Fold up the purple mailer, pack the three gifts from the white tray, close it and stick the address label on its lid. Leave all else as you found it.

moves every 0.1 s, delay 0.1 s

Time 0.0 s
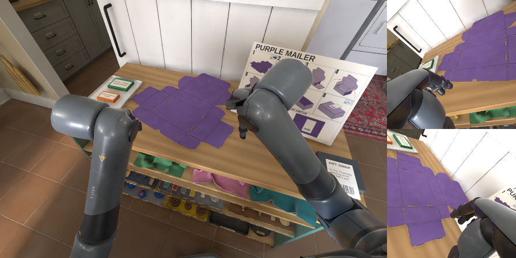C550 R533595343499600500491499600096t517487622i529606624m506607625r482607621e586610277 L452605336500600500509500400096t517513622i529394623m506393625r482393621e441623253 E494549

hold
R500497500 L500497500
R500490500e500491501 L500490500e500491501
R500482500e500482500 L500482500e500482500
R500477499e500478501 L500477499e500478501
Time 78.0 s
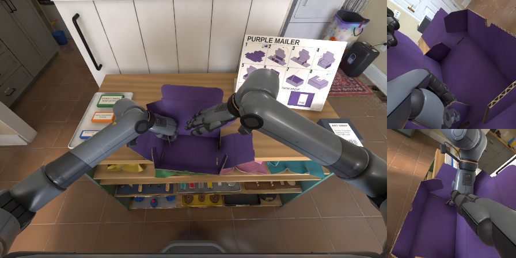C553 R516615333512599494413513548027t558603574i533643596m506651604r478644597e604590278 L476647355496596526400497494000t517459623i524444625m506448624r487451620e400601275 E500553

R471497532501503504500
R486500543m500501498
R496502541
R501502531
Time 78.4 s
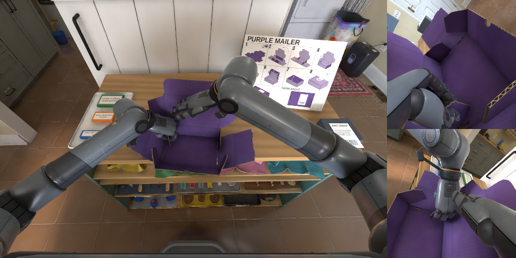C553 R506613347507600495415509551028t558603574i533643596m506653602r478644598e594591288 L476647355496596526400497494000t517459623i524444625m506448624r487450620e400601274 E500553

R502502518m500501498 L498513501
R502501505m500501498
R507501484
R515502466r500501498e521509475
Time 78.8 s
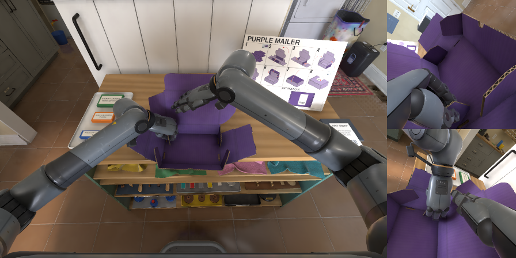C553 R507613351507600495414508551027t558603574i533643596m506651604r478644597e592590291 L476647355496596526400497494000t517459623i524444625m506448624r487450620e400601274 E500553

R523502461500500499500r500501499e526507469
R529503464499498498500
R537504475498495498500r500500501
R543504485498493497500r500499501
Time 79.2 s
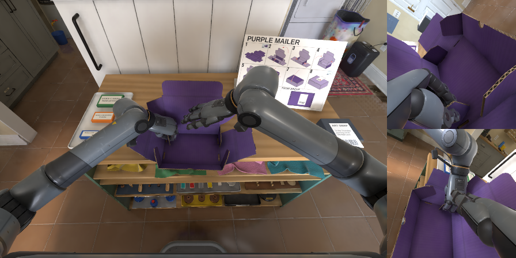C553 R517613334508600496413509549027t558603574i533643596m506650605r478645596e602592278 L476647355495596526400497494000t517459623i524444625m506448624r487450620e400601274 E500553

R547504495498492496500
R548504502497491496500
R548505508497491496500
R547506510498492497500
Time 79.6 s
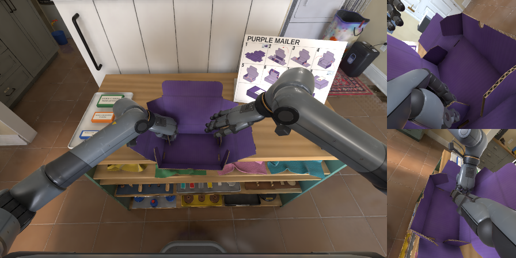C553 R538615331513599495409514538027t558603574i533643596m506650605r478644597e614586266 L476647355496596526400497494000t517459623i524444625m506448624r487450620e400601274 E500553

R544510504499496500500
R540515496500499504500
R539518492501501505500e510499459
R539519491502502505500
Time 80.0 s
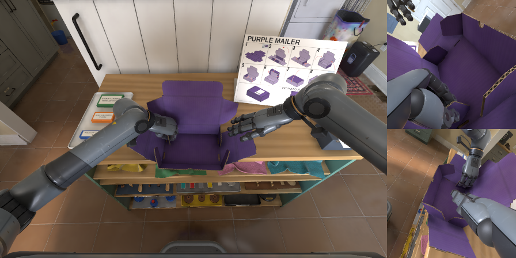C553 R557619330511599496406511533027t558603574i533643596m506650605r478644597e620581254 L476647355496596526400497494000t517459623i524444625m506448624r487450620e400601274 E500553

R538519492502501506500
R536518493501501506500
R530515494500501504500
R521511496500501502500
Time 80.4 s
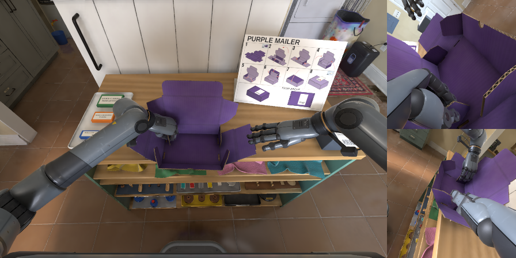C553 R573627326501600500406501535027t558603574i533643596m506650605r478644597e621581237 L476647355496596526400497494000t517459623i524444625m506448624r487450620e400601274 E500553

R510506499500501501500
R503502502500500500500
R500501503
hold
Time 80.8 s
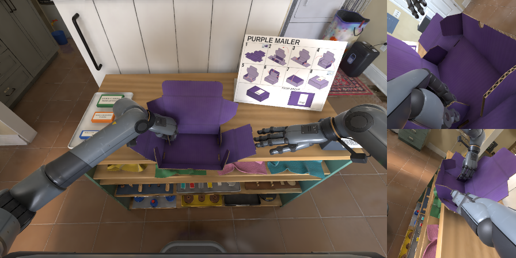C553 R577629324500600501407499536027t558603574i533643596m506650605r478644597e621582233 L476647355496596526400497494000t517459623i524444625m506448624r487450620e400601274 E500553

hold
hold
hold
R499501503
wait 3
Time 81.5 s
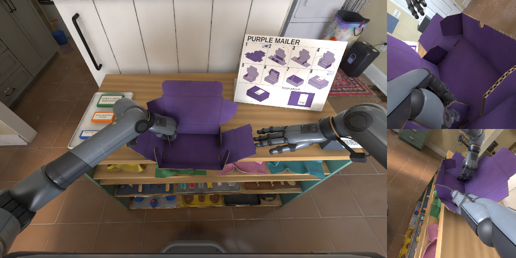C553 R577629325500600500407500536027t558603574i533643596m506650605r478644597e621582233 L476647355495596526400497494000t517459623i524444625m506448624r487450620e400601274 E500553

Ri500497503
Rt502499501i498482513m500493505r500496504
Rt505496502i496459516m500469514r502479514
Rt506495503i495453508m500445511r504456515
Rt505495503i496460498m500447501r505445506
Rt503497503i498478495r504456495
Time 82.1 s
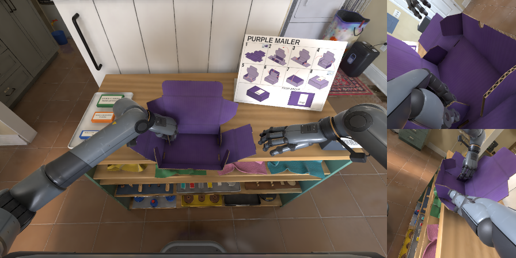C553 R577629325500600500407500536000t563600576i529605612m506620619r480623611e621582233 L476647355495596526400497494000t517459623i524444625m506448624r487450620e400601274 E500553

Rt502498502
Ri500495497m500494496
Rt502498501
Rt501493505m500498498
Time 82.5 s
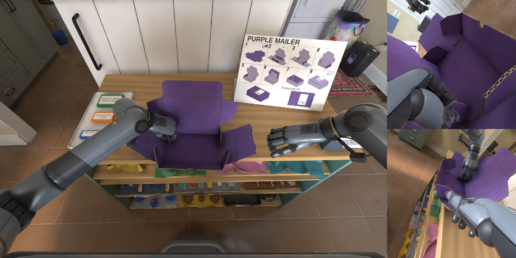C553 R577629325500600500407500536000t566597579i527583607m506587613r484579606e621582233 L476647355495596526400497494000t517459623i524444625m506448624r487450620e400601274 E500553

Rt501493505
Rt501492505
Rt502489506
Rt504487507
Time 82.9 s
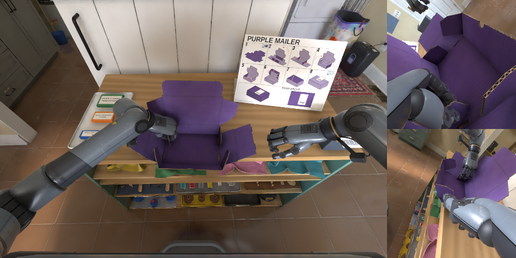C553 R577629325500600500407500536000t567590584i527581605m506585611r484579606e621582233 L476647355495596526400497494000t517459623i524444625m506448624r487450620e400601274 E500553

Rt506484509
Rt507482509
Rt508481508
Rt509481505
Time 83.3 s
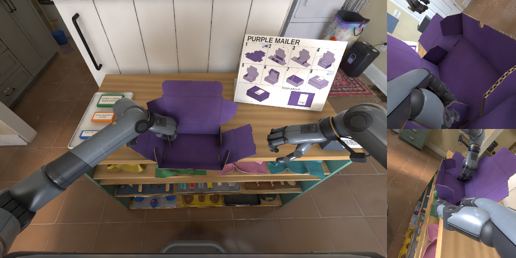C553 R577629325500600500407500536000t572573593i527581605m506585611r484579606e621582233 L476647355495596526400497494000t517459623i524444625m506448624r487450620e400601274 E500553

Rt509481503
Rt509481502
Rt508481501
Rt507481500
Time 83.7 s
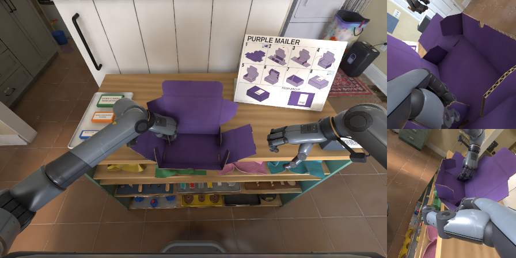C553 R577629325500600500407500536016t583551599i527581605m506585611r484579606e621582233 L476647355495596526400497494000t517459623i524444625m506448624r487450620e400601274 E500553

R500502506501500501500t506482499
R501503511503500504500t504485498
R501506517506500507500
R501511522509500509500t501495499
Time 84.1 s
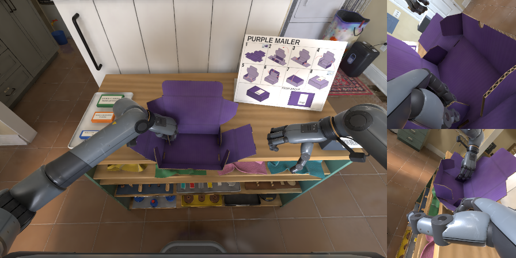C553 R577629326497600503407497536037t590529598i527581605m506585611r484579606e620583234 L476647355496596526400497494000t517459623i524444625m506448624r487450620e400601274 E500553

R501520521508500510500
R500531515506500510500
R498538509503500509500
R495540505501500507500
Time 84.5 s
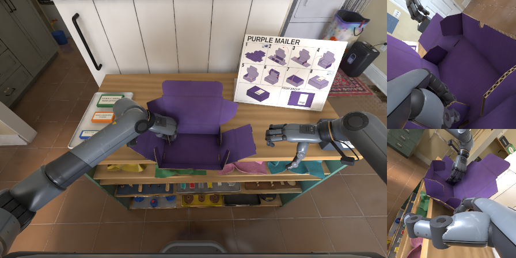C553 R577638334483598514408479534042t591524597i527581605m506585611r484579606e615592235 L476647355495596526400497494000t517459623i524444625m506448624r487450620e400601274 E500553

R486530502
R473511502500500501500
R463491503500500498500
R460478504499500494500
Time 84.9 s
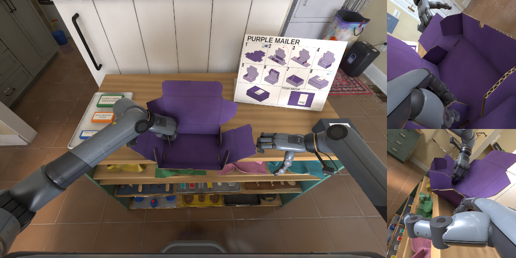C553 R570649335476596515410472534042t591524597i527581605m506585611r484579606e610598236 L476647355495596526400497494000t517459623i524444625m506448624r487451620e399601274 E500553

R464477500501503492500
R471484494505506494500
R475490489507508497500
R476492489508509497500
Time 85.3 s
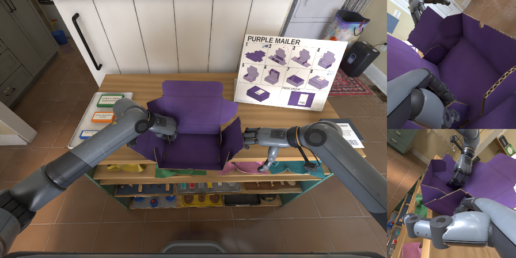C553 R556640334486597519409480537042t591524597i527581605m506585611r484579606e612597235 L476647355496596526400497494000t517459623i524444625m506448624r487450620e400601274 E500553

R478494492509508499500
R480497496512507502500
R482500498514506504500
R483501499514506504500
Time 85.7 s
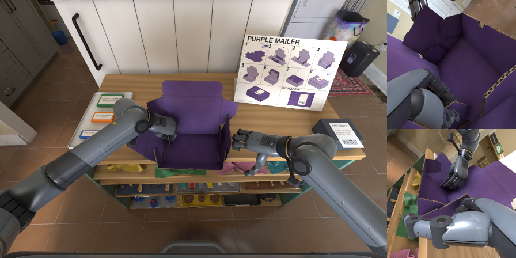C553 R546637331490593534414475545042t591524597i527581605m506585611r484579606e607600224 L476647355495596526400497494000t517459623i524444625m506448624r487450620e400601274 E500553

R483502499514506504500
R482503499514505505500
R480504498514504505500
R480505498514504505500
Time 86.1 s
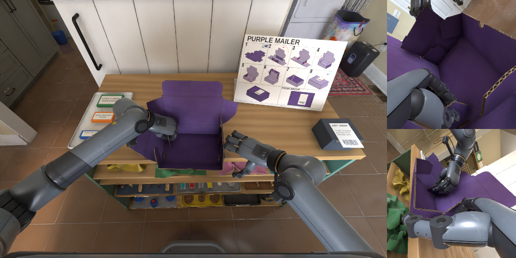C553 R539636330488583554421459545042t591524597i527581605m506585611r484579606e596606213 L476647355495596526400497494000t517459623i524444625m506448624r487450620e400601274 E500553

R481504508511502504500
R481503525506499502500
R481503534500496501500 L497513500
R481505530493495500500
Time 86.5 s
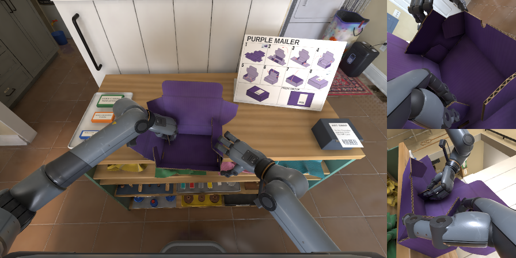C553 R531636334485572568425447539043t592523597i527580604m506585611r484579606e589610212 L476647356495596527400497494000t517459623i524444625m506448624r487450620e400601275 E500553

R484507521488496500500
R488507513488498500500t498502500
R492508509489499500500t498502501
R493509508489500501500t497503501e492507516
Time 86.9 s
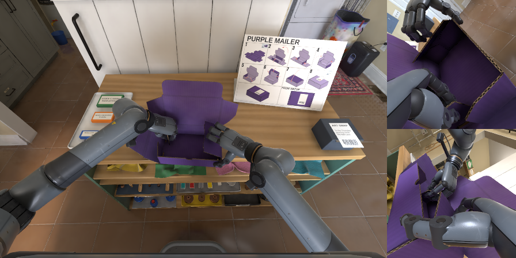C553 R524638342480580557423451541044t593522596i527579604m506585611r484579606e588615226 L475647355495596527400497494000t517459623i524444625m506447624r487450620e399601274 E500553

R493511509487500502500t497502502e492507517
R494515508484500502500
R496515507482500501500 L499514500
R497514506482500501500
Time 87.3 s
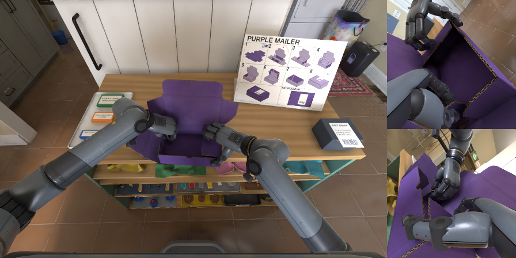C553 R521642344477588541424457549043t591523597i527580604m506585611r484579606e586617233 L475647356496596527400497494000t517459623i524444625m506447624r487450620e399601275 E500553

R498513505482500500500t501502499
R499514505482500500500t501504499
R502517504483500500500t502503498
R506517503485501500500t500502500
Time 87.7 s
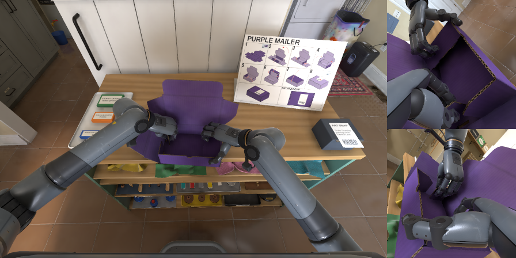C553 R520645344475595518424469557044t592523596i527581605m506585611r484580604e587617243 L476647356496596527400497494000t517459623i524444625m506447624r487450620e400601275 E500553

R509514502484501500500t497501502
R513509501482500500500t494499506
R513506502485500500500
R509504503
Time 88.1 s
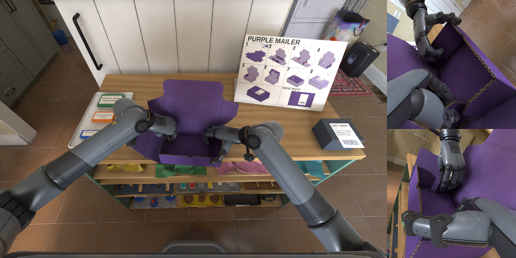C553 R523649342474596496425482563042t593525594i527581605m506585611r484581606e588616249 L476647356496596527400497494000t517459623i524444625m506447624r487450620e400601275 E500553

R506504502
hold
R504504502499500500500
hold
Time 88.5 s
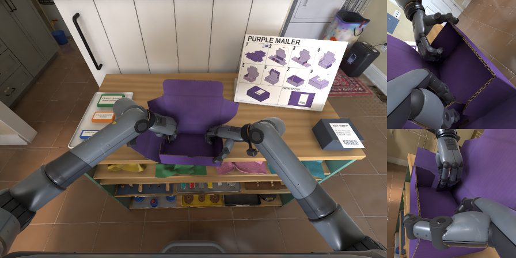C553 R524649342473596491425485564043t591523597i527581605m506585611r484582606e589615251 L476647356496596527400497494000t517459623i524444625m506447624r487450620e400601275 E500553

R505504503500497501500
R507504502500490502500
R508504502500485502500
R508504503500484502500t501501499
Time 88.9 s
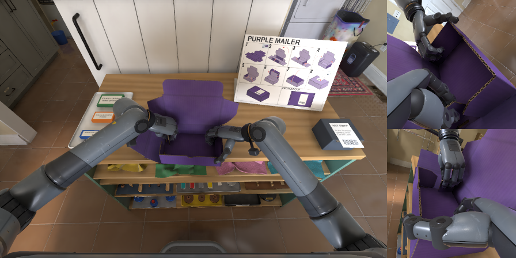C553 R525649342473596489421484559043t591523597i527581605m506585611r484581606e590614253 L476647356496596527400497494000t517459623i524444625m506447624r487450620e400601275 E500553

R508504503501484503500
R508503502501484503500t503503497
R508503501500484503500t502502498
R507502500500484504500t500501500 L497514500
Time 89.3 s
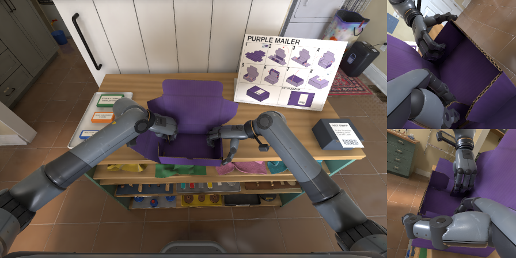C553 R527650341473595485410480538043t592524596i527581605m506585611r484581606e592612259 L476647355496596526400497494000t517459623i524444625m506447624r487450620e400601274 E500553

R506501501501486500500
R504501502502493497500t498499501
L498513500
hold
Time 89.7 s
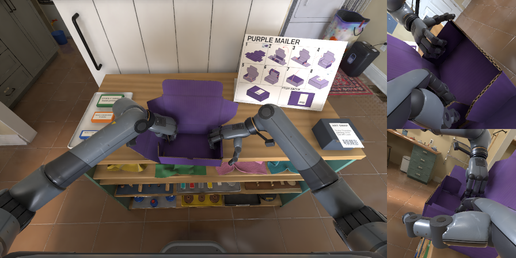C553 R529651341476595482404479520042t592525596i527581605m506585611r484581606e592609264 L476647355496596526400497494000t517459623i524444625m506447624r487450620e400601274 E500553

R500501502500500500500t500500501
R501501502502498496500
R502501503504497491500
R502501503505496489500
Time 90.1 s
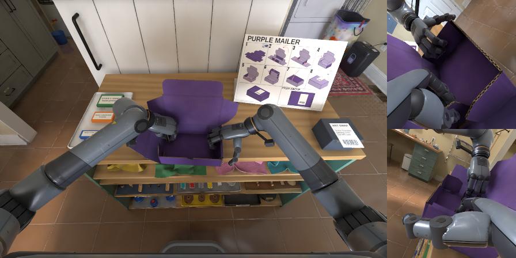C553 R529651341479596483403482518042t591524597i527581605m506585611r484581606e592609265 L476647355496596526400497494000t517459623i524444625m506447624r487450620e400601274 E500553

R502501503506495488500
R502501503504497491500
hold
R501502502500500500500
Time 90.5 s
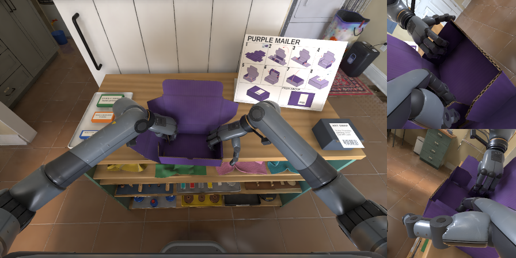C553 R530651342495599490401496511042t592524597i527581605m506585611r484581606e594607267 L476647355496596526400497494000t517459623i524444625m506447624r487450620e400601274 E500553

hold
hold
Rt501491500
Rt489493509
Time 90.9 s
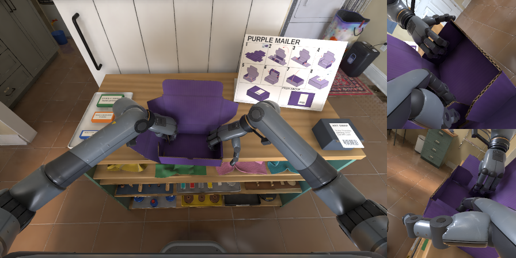C553 R530651342496599491401497511042t591524597i527581605m506585611r484581606e594607267 L476647355496596526400497494000t517459623i524444625m506447624r487450620e400601274 E500553

hold
Rt487498510
Rt487497509
Rt487497508
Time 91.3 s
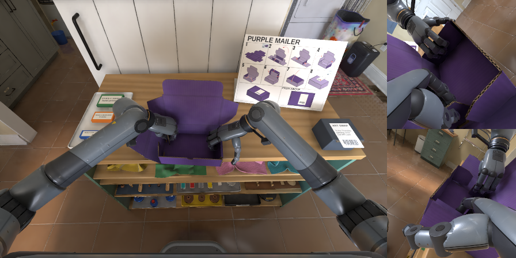C553 R530651342496599491401497511049t581517606i527581605m506585611r484581606e594607267 L476647355496596526400497494000t517459623i524444625m506447624r487450620e400601274 E500553

Rt486498507
Rt485498506
Rt485498506
Rt485499505
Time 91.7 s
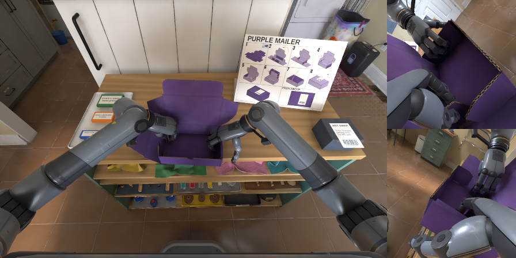C553 R530651342496599491401497511052t564514616i527581605m506585611r484581606e594607267 L476647355496596526400497494000t517459623i524444625m506447624r487450620e400601274 E500553

Rt485499504
Rt485500504
Rt485507503i499494504m500493504r501494504
Rt486520503
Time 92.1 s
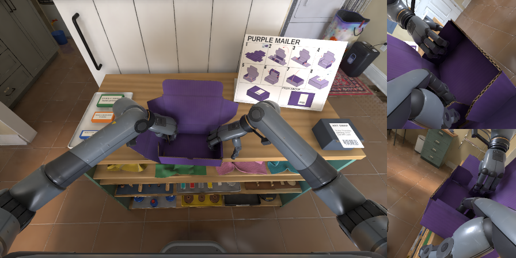C553 R530651342496599491401497511054t545513622i527581605m506585611r484581606e594607267 L476647355496596526400497494000t517459623i524444625m506447624r487450620e400601274 E500553

Rt488531497i499494503m500492503r501494504
Rt490534491i499494503m500487495r501494503
Rt492534486i499494503m500487495r501493503
Rt494524489i499493503m500488495r501487496
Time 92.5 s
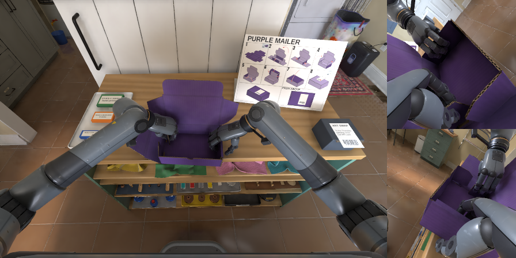C553 R530651342495599491401496511018t529541621i527575609m506576614r485576611e594607267 L476647355496596526400497494000t517459623i524444625m506447624r487450620e400601274 E500553

Rt497519490i499493502m500488494
Rt498525484i499491500
Rt499528481
hold
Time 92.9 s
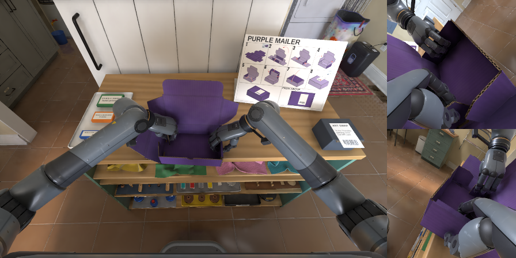C553 R530651341496599490401497510004t523552617i526572613m506572612r485572611e594607267 L476647355496596526400497494000t517459623i524444625m506447624r487450620e400601274 E500553

Rt500527480
R501501504t500527480
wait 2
R501501508500500500500 L498513502497498500500
R501501513500499500500 L498512503497497500500
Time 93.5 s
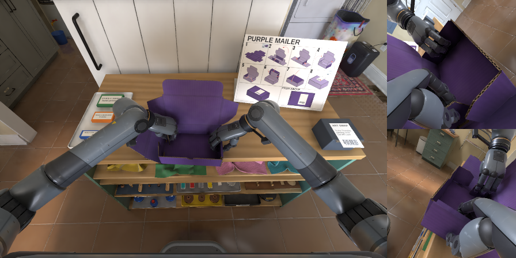C553 R530651342496599489400497509003t520553617i526572614m506573612r485573611e594607268 L476647356496596526400497494000t517459623i524444625m506447624r487450620e400601275 E500553

R500502515501498501500 L497512505498496501500
R499502515501498501500 L497512506498496501500
R499502514500498501500 L497511505498496500500
R499502513500498501500 L497511505497496500500
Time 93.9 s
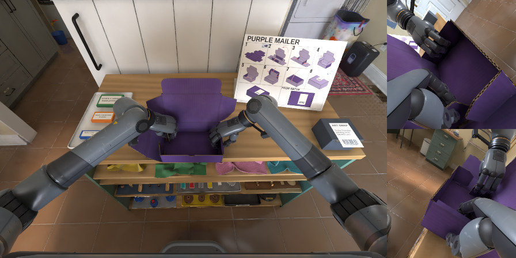C553 R530651346496599489400497504003t519552617i526572614m506573612r485573611e591606273 L475647357494596526401497489000t517459623i524444625m506447624r487450620e400601275 E500553

R499502509
R499502505501501500500
hold
L497511501
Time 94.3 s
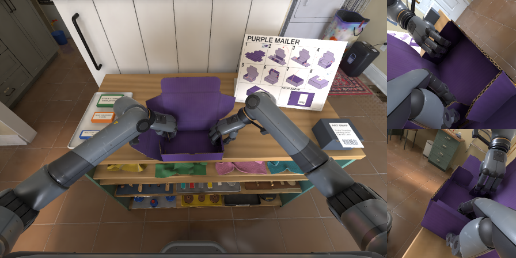C553 R531651349497599489400497502003t519553617i526572614m506573612r485573611e590605276 L475647358494597525401497486000t517459623i524444625m506447624r487450620e401601275 E500553

L499502502500500500500
hold
hold
L500502500
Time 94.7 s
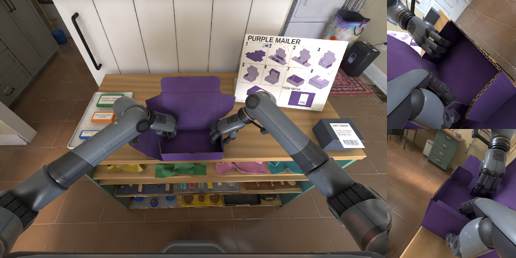C553 R531651348497599489400497502003t519552617i526572614m506573612r485573611e590604275 L475646358494596526401497486000t517459623i524444625m506447624r487450620e401601274 E500553

hold
L500500500500500500500
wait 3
Lt504473487i499516493m500509496
Lt501490497i500506498m500503499r500501500
Lt500501500i500499500m500499500r500499500
Lt500501500r500498500
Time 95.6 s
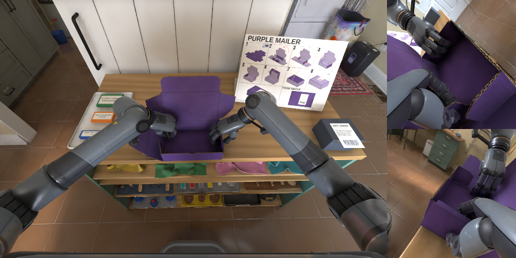C553 R531651348497599489400497502003t519553617i526572614m506573612r485573611e590604275 L475646358494596526401497486000t517459623i524444625m506447625r487449620e401601274 E500553

Lt500501500i500498500m500498500r500498500
L500501501t500501500i500498500m500498500r500497500
Lt500505500i501494500m500493500r500495500
Lt500512499i501490500m500488499r499489500
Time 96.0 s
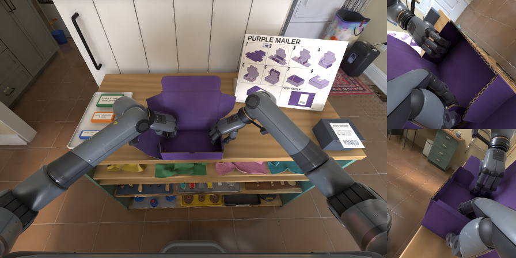C553 R531651349497599489400497502003t519553617i526572614m506573612r485572610e590604275 L475646358494596526401497486002t517462624i524442625m506444625r487447621e401601274 E500553

Lt501517499i501488500m500487500r498482500
Lt501516499i501493500r499486500
Lt501512499r499493500
hold
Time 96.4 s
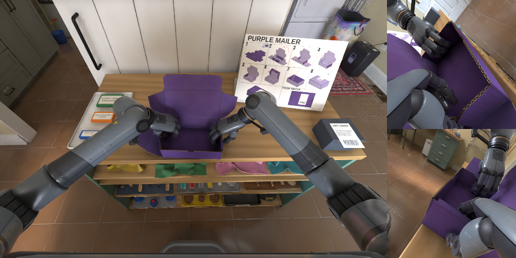C553 R531651349497599489400497503003t519553617i526573614m506572612r485571610e590605275 L475646358494596526401497486030t517477623i526431625m506431625r485430621e401601274 E500553

Lt500498501
Lt499495501
hold
hold
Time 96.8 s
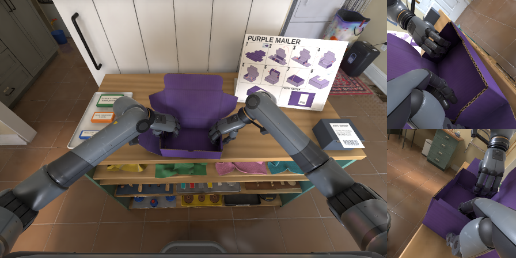C553 R531651349497599489400497503003t519553617i526573614m506572612r485571610e590605275 L475646358494596526401497486033t517480623i526430625m506430625r485429621e401601274 E500553

L500498500499500500500
L501489498497499500500
L501478496
L502470494498499501500t501499501
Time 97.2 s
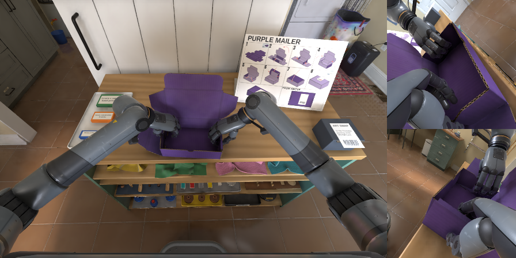C553 R531651349497599489400497503003t519553617i526573614m506572612r485571610e590605275 L475644357493597524401497485031t516477623i526430625m506430625r485429621e400601275 E500553

L503465492498497501500
L501466488495495500500t501499500
L497469483491493499500
L491476480488492498500
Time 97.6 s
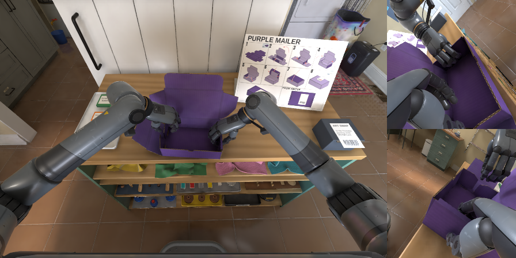C553 R531651349497599489400497503003t519553617i526573614m506572612r485571610e590605275 L476630353492598520402495481030t517477624i526430625m506430625r485429621e398597276 E500553

L486483478486491498500
L487489481487493498500
L490494487490495499500
L495498494
